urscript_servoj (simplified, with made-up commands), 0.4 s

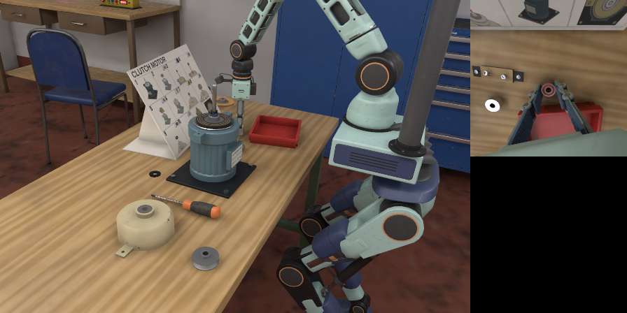R joints 7 37 -7 112 8 31 -41, 471 -101 23, 0 0 -100, 37 -93 0, 31. Torso joints 265. Base. Camera -41 1136 606, 35 -82 -46, -91 -41 4
servoj([0.1278, 0.6510, -0.1190, 1.9546, 0.1366, 0.5485, -0.7202])
rq_move(197)
set_torso([0.265])
set_base([0.000, 0.000, 0.0000])

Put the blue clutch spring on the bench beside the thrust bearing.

servoj([0.1269, 0.6395, -0.1202, 1.9577, 0.1346, 0.5556, -0.7194])
rq_move(169)
